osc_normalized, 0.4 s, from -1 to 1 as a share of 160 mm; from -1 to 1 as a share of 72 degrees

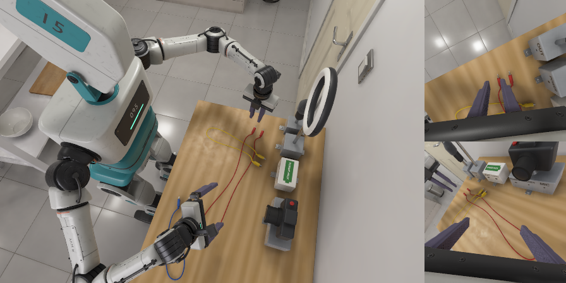R 462 -174 1015, 27 62 -74, 35 -77 -52, 128. L 524 253 947, 0 4 -100, 95 -31 -1, 27. Base. Camera 514 -341 1827, -14 43 -89, 96 27 -2

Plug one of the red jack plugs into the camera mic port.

[0.000, 0.000, 0.000, 0.000, 0.000, 0.000, -1.00, 0.049, -0.016, -0.221, -0.023, 0.005, 0.076, 0.58, 0.000, 0.000, 0.000]
